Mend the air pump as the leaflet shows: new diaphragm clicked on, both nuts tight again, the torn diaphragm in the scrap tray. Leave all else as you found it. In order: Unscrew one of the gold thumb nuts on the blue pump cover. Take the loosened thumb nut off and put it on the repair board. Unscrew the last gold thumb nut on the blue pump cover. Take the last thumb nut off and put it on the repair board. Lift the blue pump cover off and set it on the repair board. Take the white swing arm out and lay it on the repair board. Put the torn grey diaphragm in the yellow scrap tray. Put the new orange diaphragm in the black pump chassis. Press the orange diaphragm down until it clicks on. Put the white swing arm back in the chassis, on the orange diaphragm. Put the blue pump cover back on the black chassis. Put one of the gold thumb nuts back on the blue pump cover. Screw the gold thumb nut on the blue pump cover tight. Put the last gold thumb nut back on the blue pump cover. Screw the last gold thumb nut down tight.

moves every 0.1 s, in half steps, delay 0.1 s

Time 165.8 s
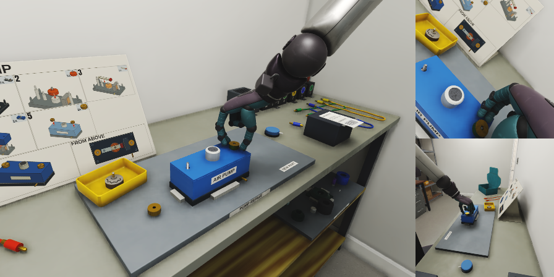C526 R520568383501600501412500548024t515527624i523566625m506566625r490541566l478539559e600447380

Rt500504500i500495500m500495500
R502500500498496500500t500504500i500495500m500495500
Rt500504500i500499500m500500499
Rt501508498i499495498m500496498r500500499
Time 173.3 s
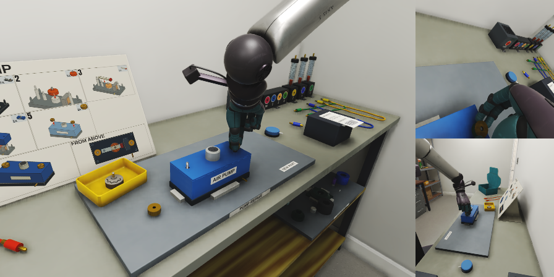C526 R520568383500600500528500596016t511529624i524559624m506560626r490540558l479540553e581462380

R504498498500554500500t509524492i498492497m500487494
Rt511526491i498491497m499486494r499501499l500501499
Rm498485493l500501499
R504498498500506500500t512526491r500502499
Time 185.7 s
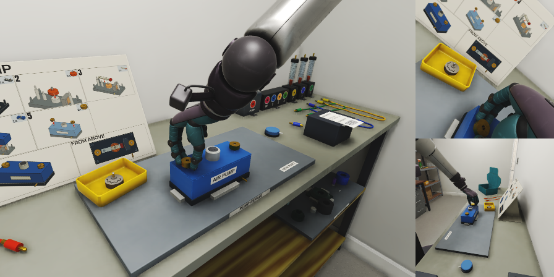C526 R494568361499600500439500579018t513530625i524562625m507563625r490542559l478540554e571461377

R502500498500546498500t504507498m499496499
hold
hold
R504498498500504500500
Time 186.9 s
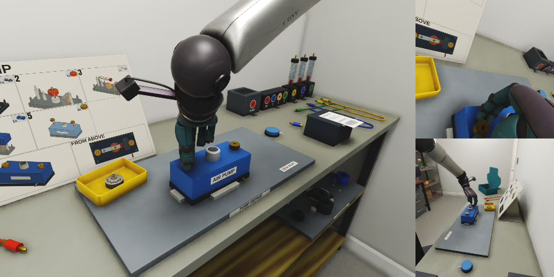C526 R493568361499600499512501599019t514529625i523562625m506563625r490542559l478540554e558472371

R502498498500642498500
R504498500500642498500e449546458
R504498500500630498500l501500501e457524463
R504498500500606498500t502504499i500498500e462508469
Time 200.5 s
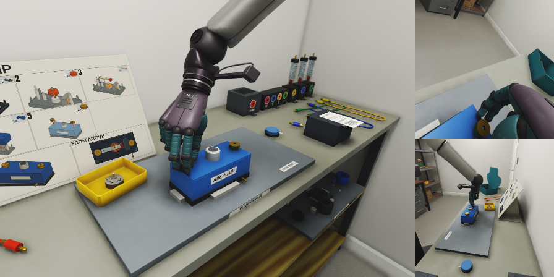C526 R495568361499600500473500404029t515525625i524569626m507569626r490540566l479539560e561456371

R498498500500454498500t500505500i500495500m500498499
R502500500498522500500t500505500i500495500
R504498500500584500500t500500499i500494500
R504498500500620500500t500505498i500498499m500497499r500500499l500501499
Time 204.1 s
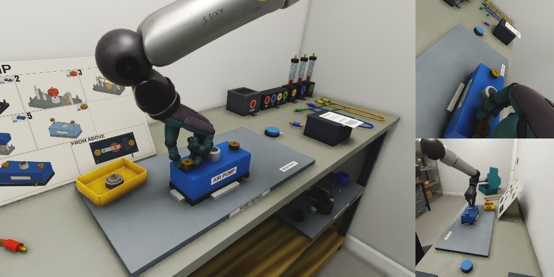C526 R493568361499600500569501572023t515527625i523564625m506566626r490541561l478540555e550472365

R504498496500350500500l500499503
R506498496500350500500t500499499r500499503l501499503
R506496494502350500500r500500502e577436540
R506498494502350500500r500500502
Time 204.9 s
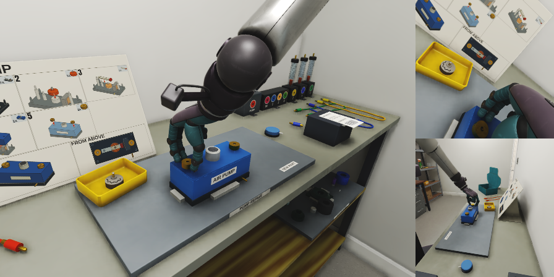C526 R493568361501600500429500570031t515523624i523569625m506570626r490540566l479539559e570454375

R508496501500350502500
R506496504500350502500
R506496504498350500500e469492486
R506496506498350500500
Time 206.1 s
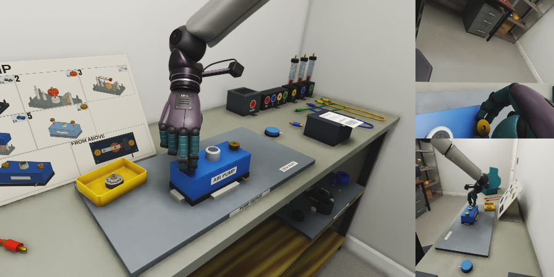C526 R494568361499600500507500400024t515527624i523565625m506566625r490540566l479539560e553460367

R502498500500584500500i500496500
R504498500500620500500t500503500i500501500
R502496500500640500500t500503500i500501500
R500496500500648500500t500503500
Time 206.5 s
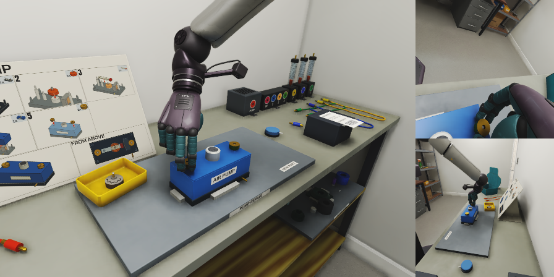C526 R494568361500600500481500402020t515530624i524563626m506567625r490540566l479539560e558457370

R500496498500650502500t500499500i500499500
R502498498500650502500t501503499i499497499m500498499r500500498l500500499
R504498498500652502500r500500497l501500497
R506498498500652500500t501505499r500500497e543500517
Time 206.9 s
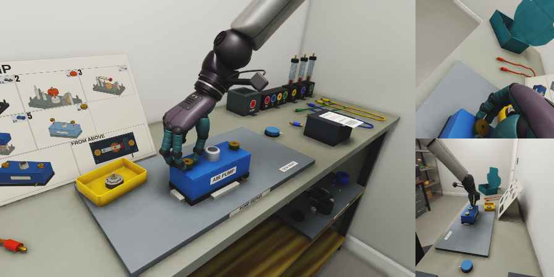C526 R494568361500600500415500447021t514529624i524563625m506567625r490540566l479539559e571448374

R506498498500650500500m500499500r500500497l501500498
R506498498500650498500r500501498l500501498
R504498498502650498500t502505499i500498500r500501498
R502498498502650498500t502504499e441560489
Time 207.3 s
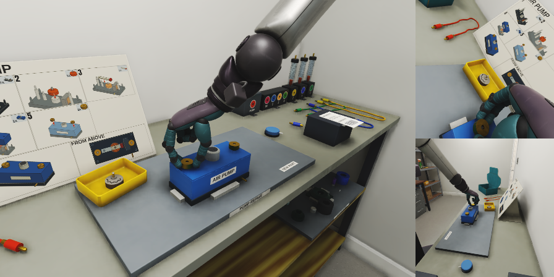C526 R494568361500600499404500527019t514530624i523563625m506565624r490540562l479539556e576450376

R502498498502650498500
R502498498502650498500
R502498498502650498500e409568461
R500498498502650498500
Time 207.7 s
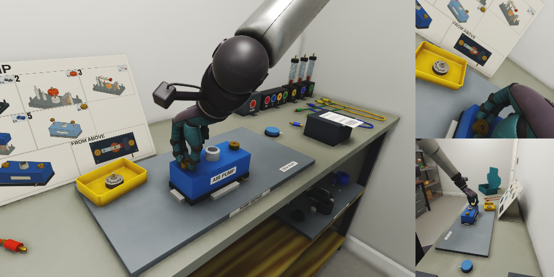C526 R494568361499600499464501593020t515530624i524563626m506565624r490541561l479540555e562461373

R500498498502650498500
R502498500500652498500
R502498500500652498500t501505499e449578462
R502498500500648498500
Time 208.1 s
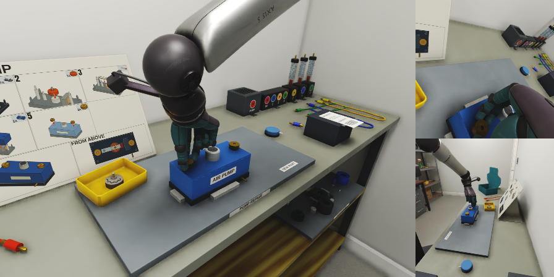C526 R494568361499600500535501594020t514529624i524563626m506565624r490541561l479540555e554469368

R502500500500636498500
R504500500500616498500
R504500500498580500500e485526485
R504498500498544500500
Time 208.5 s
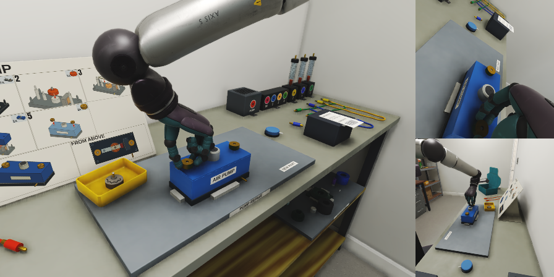C526 R494568361500600500590500544020t514529624i524562625m506565624r490541561l479540555e548480363

hold
hold
hold
hold
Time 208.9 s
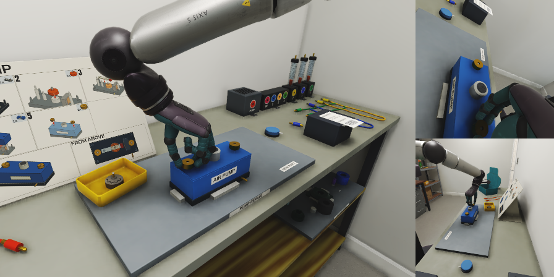C526 R494568361500600499597500525020t514529624i524562626m506565624r490541561l479540555e547481362

R500498500502468502500t501504499i500499499
R500498500502434502500t500501500i500499500
R498496500500396502500t500499500i500501500m500501500
R500496498500372500500t500496500i500503500m500504500
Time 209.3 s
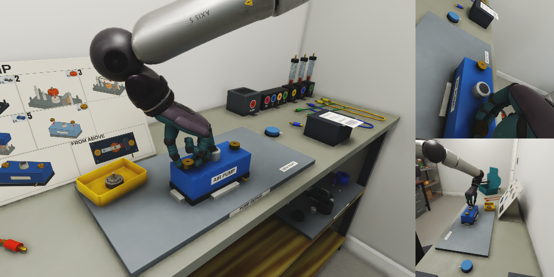C526 R494568361500600500590500544021t514528624i524563625m506565624r490541561l479540555e548477363

R500498496500358500500t500495500i500505500m500505500
R502498496500352500500i500505500m500502500e546434534
R504498496500352500500i500504500m500501500r500500502l500500502
R506498496500350500500m500500501
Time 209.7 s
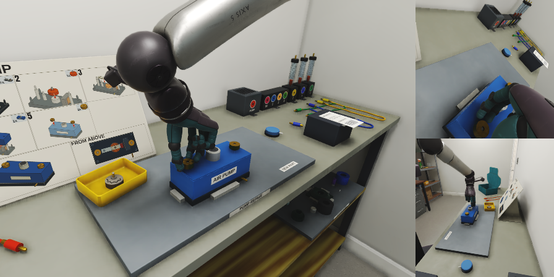C526 R493568361500600500534501594030t514524624i524568625m506569624r490541561l479540555e554467368

R506498494500350500500t501500500m500501501r500500503e577438540
R506498494500350500500l500500502
R506498494500350502500r500500502
R506498496500350502500r500500502
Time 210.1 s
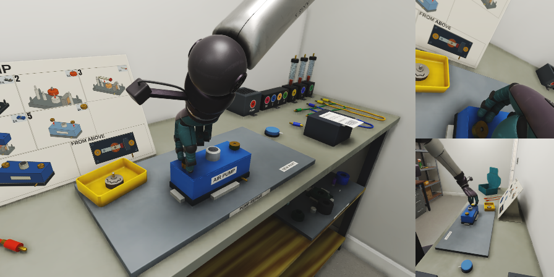C526 R494568361501600500463501593031t515523624i524569625m506570625r490541564l478540558e563459373

R506498496500350502500l500499501e571448517
R508498499500350502500
R506498500500350502500
R506496502500350502500
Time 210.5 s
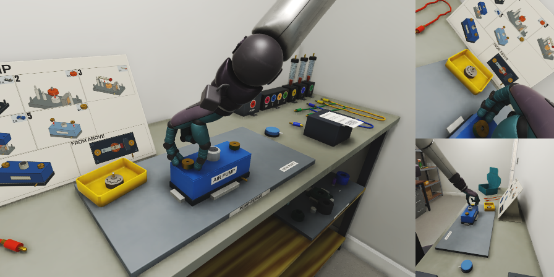C526 R494568360501600500407501536031t515523624i524569625m506570625r490541566l478539559e574450376

R506496504498350502500l501500500
R506496506498350500500e455518487
R506498506498350500500
R504498506500350500500
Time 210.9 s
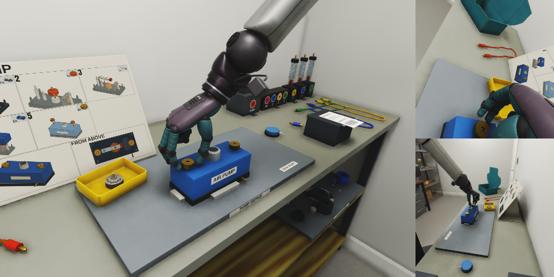C526 R494568360500600500416500446031t515523624i524569625m506570625r490541566l479539559e570449373

R502498504500350500500
R500498504500352500500t500505500i500495500m500495500e403570458
R500498502500366498500
R498498502500390498500t500505500i500495500m500495500
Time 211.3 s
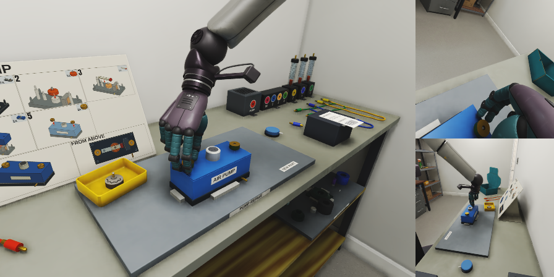C526 R495568361499600500473500404029t515525624i524568625m506569625r490541566l479539559e561456371

R498498500500452498500t500505500i500495500m500499500
R500498500500518500500t500504500i500495500
R502498500500578500500t500499500i500497500
R502498500500614500500t500504499i499498499m500496499r500500499
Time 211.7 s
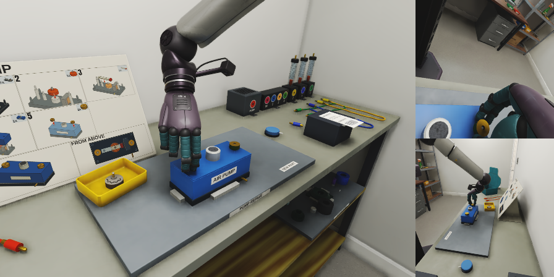C526 R494568361500600500511500401020t515529625i524563626m506565626r490541566l479539559e552461366

R502498498498632500500r500500497l500500498
R500496500498638500500m500497499
R502496498500640502500r500500497l500500497
R502496498500642502500r500500498
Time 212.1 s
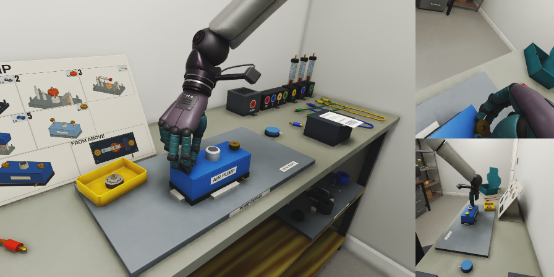C526 R494568361500600500448500414019t515530625i524562625m506564626r490541564l479539558e564453372

R502498500500642500500r499501498l500501498
R504498500500642500500
R504498500502642500500e529510514
R504498500502642500500e515532515
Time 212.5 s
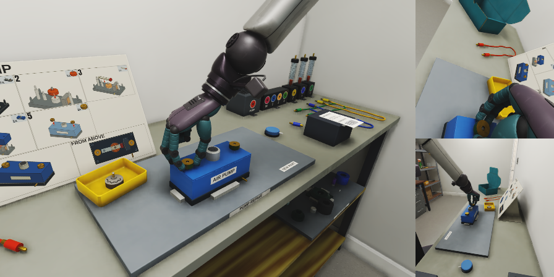C526 R494568360500600499401500485019t515529625i524562625m506564625r490541561l478540555e575447375

R504498500502640498500e495546512
R504498500502640498500
R504498500502640498500
R504498500502640498500e425556478
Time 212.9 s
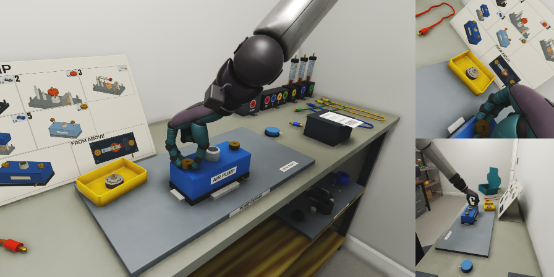C526 R494568361500600499419501559019t515529625i524562625m506565625r490541561l478540555e572455376

R504498500502640498500
R504498500502642498500
R504498500502642498500e423566462
R504498498502638498500
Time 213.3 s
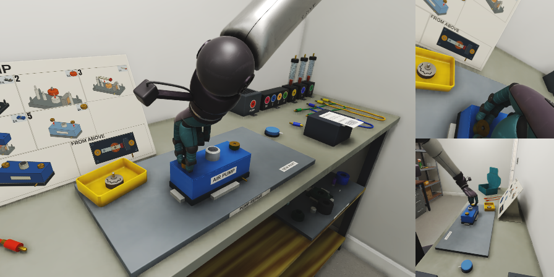C526 R493568361499600499484501599019t515529625i524562625m506564625r490541561l478540555e559464371

R504498498500626498500
R506498498500608498500
R506498498500574498500
hold
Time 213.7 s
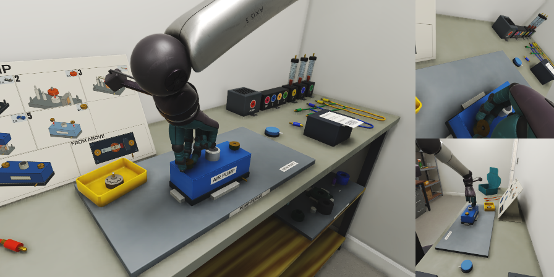C526 R493568361499600500544501590019t515529625i524562625m506564625r490541561l478540555e553471367

hold
hold
hold
hold
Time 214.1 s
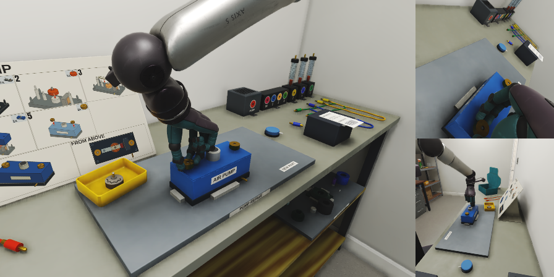C526 R494568361500600500559500581019t515529625i524562625m506564625r490541561l478540555e551473366

R502496500500494500500t500502499i500499500m500499500
R504494500500486500500t500499500i500499500m500499500
R504494498500476500500t500498500i500502500m500502500
R504496498500466500500t500496500i500505500m500505500
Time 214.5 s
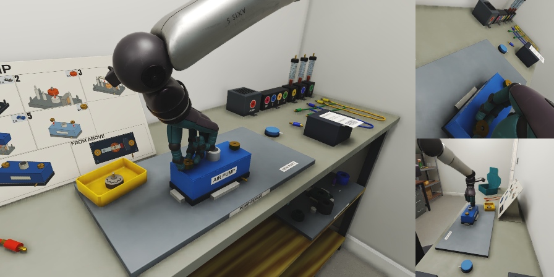C526 R494568361500600500556500583020t515528625i524562625m506564626r490541561l478540555e551473366

R502496498500450500500t500494500i500508500m500506500r500500501l500500501e519480513
R502496498500432500500t500496500r500499503l500500502
R502496496500410500500i500503500
R502496496500392502500r500499503l500500502
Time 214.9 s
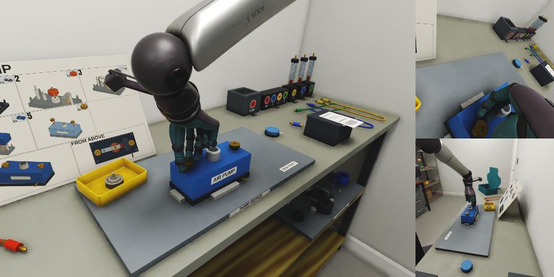C526 R494568361500600500531500595032t515523625i524570625m506570625r490541563l478540557e553470368

R504498496500382502500r500500502e560450533
R504498496500376500500r500500502
R506498496500374500500t500501500l501500501
R506498496500374500500e578452530
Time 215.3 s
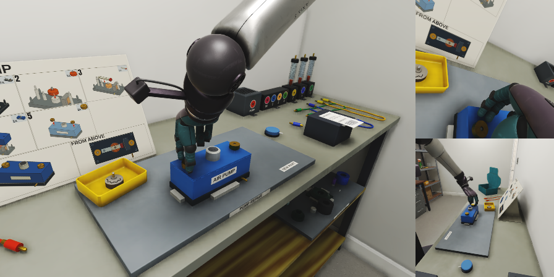C526 R494568361500600500467501595033t515523625i524570625m506570626r490540566l478540558e562461372

R506498496500374502500l501499501
R506498498500376502500
R506498498500386502500
R506500500500402502500t500506500i500495500m500495500
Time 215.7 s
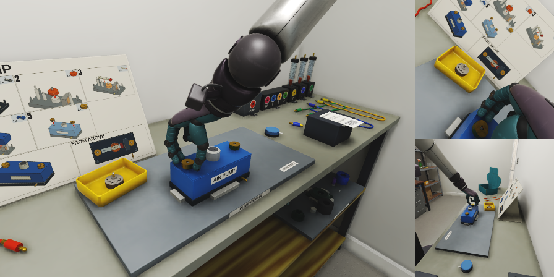C526 R494568360501600500411500545032t515524625i524570625m506570626r490540566l479539559e574452376

R504500502500434502500
R502502502t500506500i500495500m500494500
Rt500505500i500495500m500494500
R502500500500496500500t500500499i500495500m500494500
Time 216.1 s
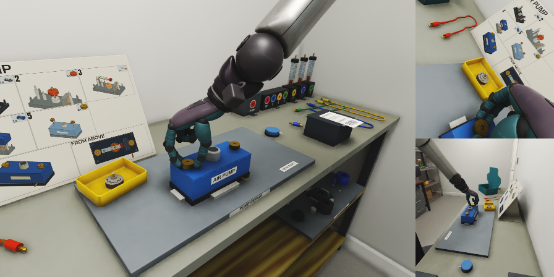C526 R494568361500600500402500519021t515529625i524565626m506564626r490540566l479539559e576449376

Ri500494500m500500499
Rt500508498i499497499m500497498
Rt501519495i498494497m500492496r500500497l500500498
Rt502525492i498491496m499489496
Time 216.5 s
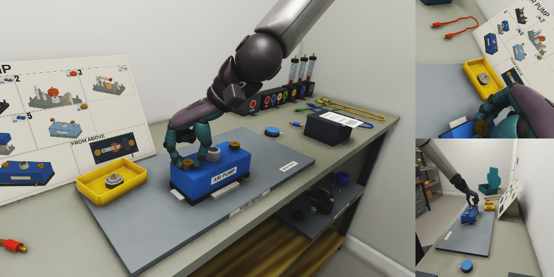C526 R494568361500600500402500518018t515529624i524562626m506563625r490540566l479539559e576449376

Rt502519494i499492497m499490496r500500497l501500497
Ri499491497r500500497
R502498500500504500500l501501498
R502498500500520500500r500500497l500500498e508514507
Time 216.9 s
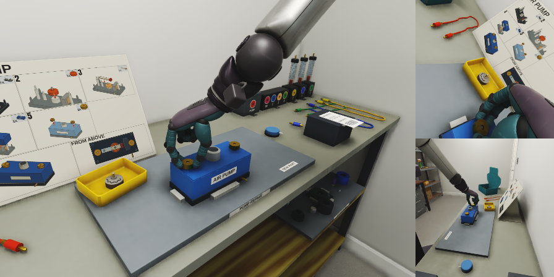C526 R494568361500600500402500518016t515531624i524562625m506562625r490540562l479539556e576449376

R502498500500540500500
R502498500500556500500r500501497l500500498
R502498500500564500500
R502498500500566500500r500501497l500501498
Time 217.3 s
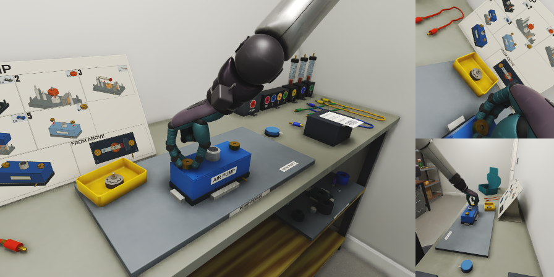C526 R494568361500600500409500542016t516531624i524562625m506562625r490541559l479540553e576452377

R502498498500566500500
R502498498500566500500e468528494
R502498498502562500500t501519494r500501499l500501499
R504498498502544500500t501521493i498490497m500490496
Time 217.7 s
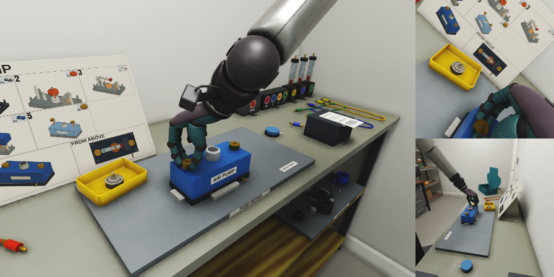C526 R494568361500600499430500572016t516531624i524562625m506562625r490541557l478541552e571456376

Rr500502499
R504498500500510500500
hold
hold
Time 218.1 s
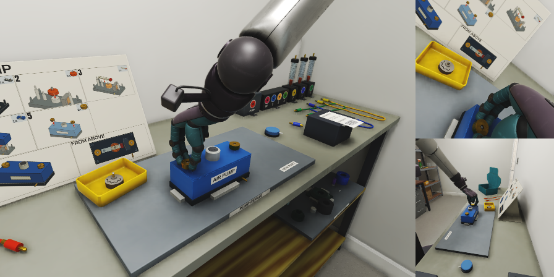C526 R494568361500600500439500579016t515531624i524562625m506562625r490543556l478542551e570458376

Rt502522492
R502498500500504500500t502526491i498488496m500487495
R502498500500524500500
R502498500500546500500
R502498500500564500500e461530485
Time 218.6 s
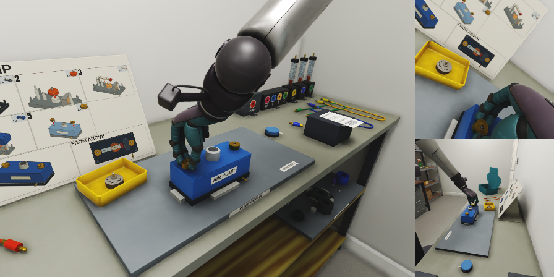C526 R494568361500600500444500583016t515531624i525562625m507562626r490543556l478542551e569458375

R502498500500574500500
R504498498500580500500
R504498498502578500500t504526490
R504498498502558500500
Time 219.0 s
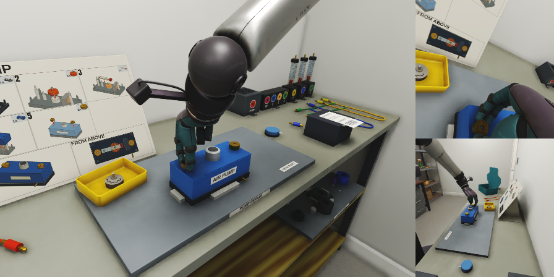C526 R494568361500600499486500599016t514531624i525561625m507563626r490543556l478542551e561464372

hold
R504498498500514500500
hold
hold
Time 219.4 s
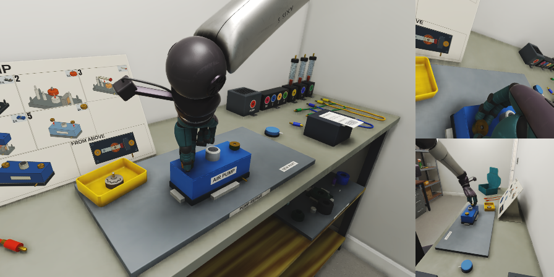C526 R494568361500600500500500600016t514531624i525561625m507563626r490543556l478542551e558465371

hold
R504498500500494500500t503513496i498494498m499493497
R504496500500486500500t500499500i500499500m500499500e508500505
R504496500500478500500t500498500i500502500m500502500
R504496500500466500500t500497500i500504500m500504500
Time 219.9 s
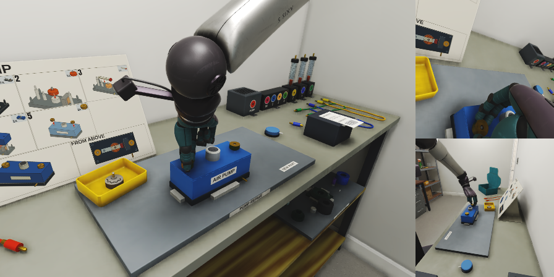C526 R494568361500600500497500600019t514529625i525562625m507563626r490543556l478542551e559465371

R502496498500446500500t500494500i500508500m500508500r500499502l500499501
R502496496500426500500t500493500i499508500m500506500r500497503l500499503
R502498496500412500500t501496500i499504500r500498506e554466524
R502500496500410500500t501508500i499494500m499493499r500499508l501498507
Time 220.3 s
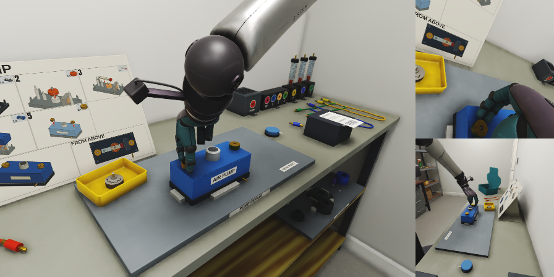C526 R494568361500600500473500596031t514524625i525569625m507570626r490541558l478541552e563462373

R504500498500432500500t501508500i500495500m499493499
R504502498t500507500i500494500m499494500
Rt500505500i500494500m500495500
R502500500t500500499m500495500
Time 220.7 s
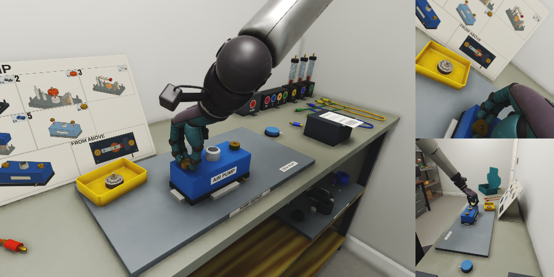C526 R494568361501600500438500578021t515529625i524565626m506564625r490540565l479539559e569458376

Rt500503499i500499499m500499499
Rt501513496i499496498m500496497r500500499l500501499
Rt502523493i498491497m500492496r500500497l501501498
Rt502528490i498488496m499488495l501500497
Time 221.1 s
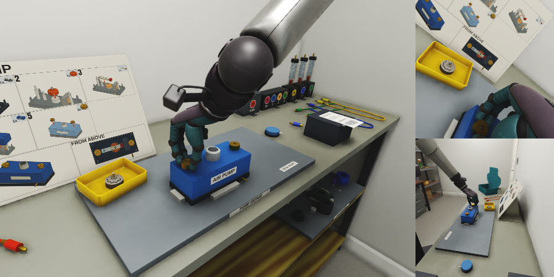C526 R494568361500600500436500577017t516530624i524562625m506563625r490541565l479539559e570457376

Rt502526490r500500497l501500497
Ri498488496r500500497
R502498500500504502500l500500498
R502498500500524502500r500500497l500500498
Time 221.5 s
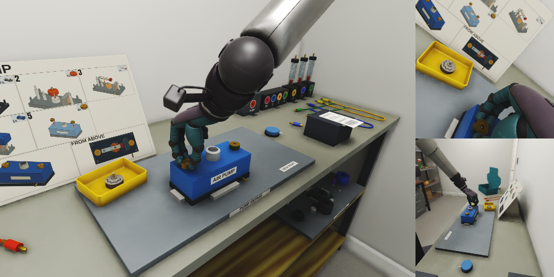C526 R494568361500600500436500577016t515532624i524562625m505562625r490540561l479539555e570458376

R502498500500546500500
R502498500500564500500r500501497l500501498e461526485
R502498500500574500500
R504498500500580500500
